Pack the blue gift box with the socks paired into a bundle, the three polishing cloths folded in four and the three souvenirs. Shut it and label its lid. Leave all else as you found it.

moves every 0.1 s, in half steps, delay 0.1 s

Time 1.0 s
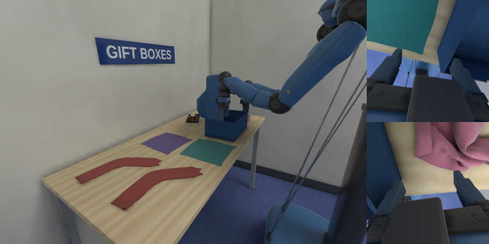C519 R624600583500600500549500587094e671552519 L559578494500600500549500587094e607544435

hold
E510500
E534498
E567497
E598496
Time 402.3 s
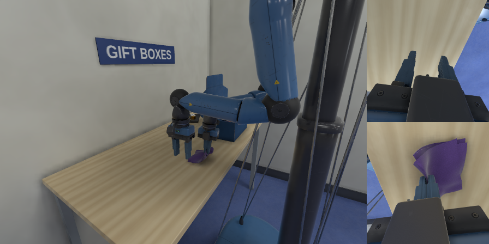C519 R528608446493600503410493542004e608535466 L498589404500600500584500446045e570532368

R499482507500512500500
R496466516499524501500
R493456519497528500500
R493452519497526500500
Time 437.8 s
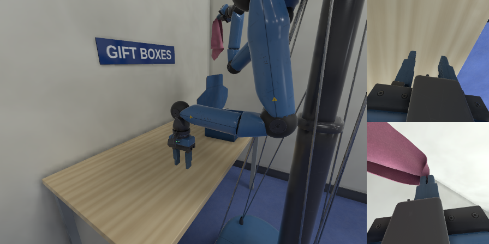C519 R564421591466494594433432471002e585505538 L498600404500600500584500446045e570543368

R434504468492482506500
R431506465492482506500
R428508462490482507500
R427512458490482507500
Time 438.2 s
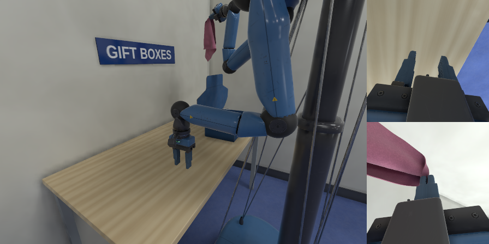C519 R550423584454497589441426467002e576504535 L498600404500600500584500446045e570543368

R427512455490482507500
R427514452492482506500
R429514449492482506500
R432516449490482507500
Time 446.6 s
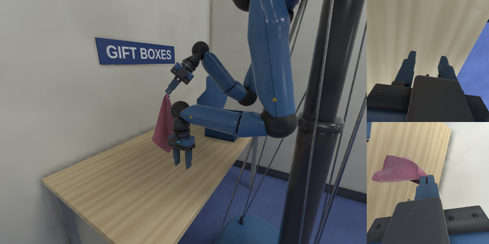C519 R483530442434574487425435506002e579540460 L498600404500600500584500446045e570543368

hold
hold
hold
hold
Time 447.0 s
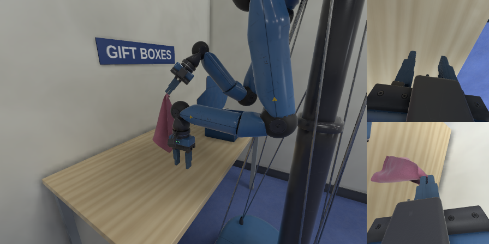C519 R483530442434574487425435506002e579540460 L498600404500600500584500446045e570543368

hold
hold
hold
hold
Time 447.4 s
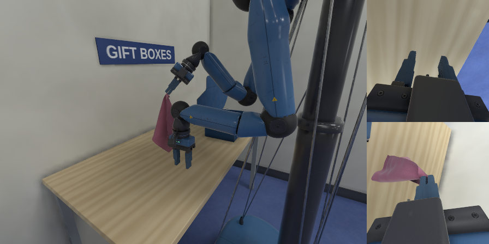C519 R483530442434574487425435506002e579540460 L498600404500600500584500446045e570543368

hold
hold
hold
hold
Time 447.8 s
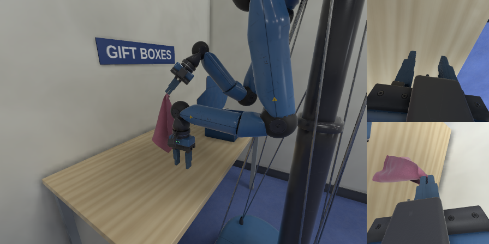C519 R483530442434574487425435506002e579540460 L498600404500600500584500446045e570543368

hold
hold
hold
hold
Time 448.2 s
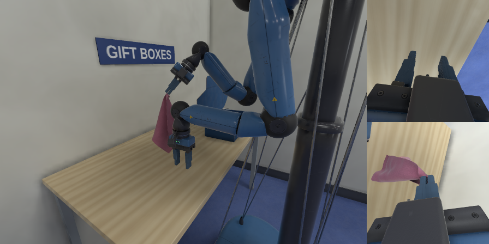C519 R483530442434574487425435506002e579540460 L498600404500600500584500446045e570543368

hold
hold
hold
hold
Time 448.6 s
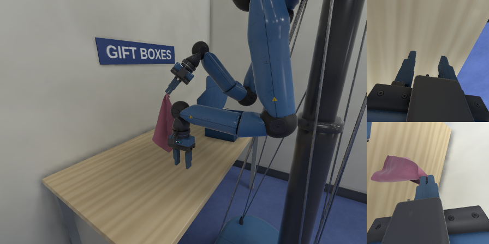C519 R483530442434574487425435506002e579540460 L498600404500600500584500446045e570543368

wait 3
R501504490490506496500 L487496479
R502510477481512491500 L473492458
R503512470480514489500 L465490444
R503512467479516491500 L462488439499500499497
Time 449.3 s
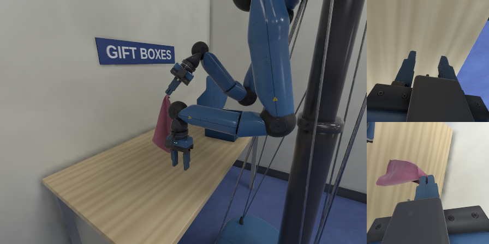C519 R483531439436575485423438514002e579540460 L495599399500600501584501446045e570543370

R503512465477516489500 L462488436
R505512463477514489500 L459488436
R503512462477514489500 L460490437
R505514463477514489500 L463490443
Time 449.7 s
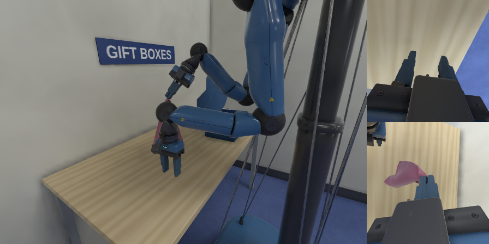C519 R484534433440577480421447531002e579540459 L487597387501600501584500446045e565544376

R505514466479514491500 L471492453
R505516466479514491500 L476492464
R503518470477514489500 L487494479
R505520477477514489500
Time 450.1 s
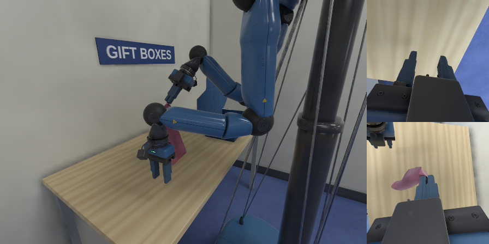C519 R485537424443578473422461550002e579540457 L479595375500600500584500446042e558545379

R505520483479514491500 L500500500
R504522490480514489500
R507532504491508489500
R513542518503502489500
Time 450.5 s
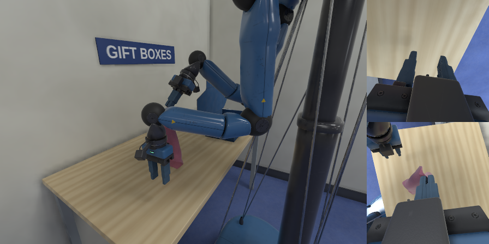C519 R485541420446577467426474562002e581540458 L479595374500600500584500446042e558545379

R519548529507500487500
R524552536508500486500
R525552540511500486500
R527552542511500486500
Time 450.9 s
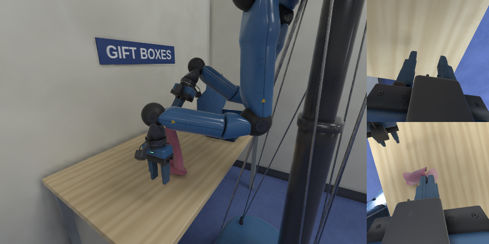C519 R489552425454583469425481563002e585542460 L479595374500600500584500446042e558545379

R528552543510500487500
R529550547510500487500
R531552549510500484500
R532552550510500484500
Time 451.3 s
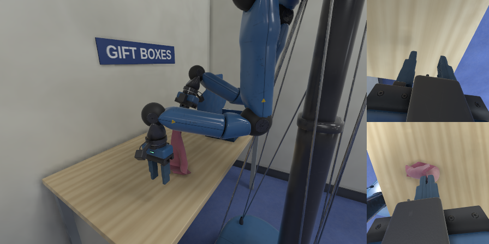C519 R495564435463590476423485562002e589543463 L479595374500600500584500446042e558545379

R534550549511500486500
R532550547511500486500
R531550549508500488500
R531550549507500490500
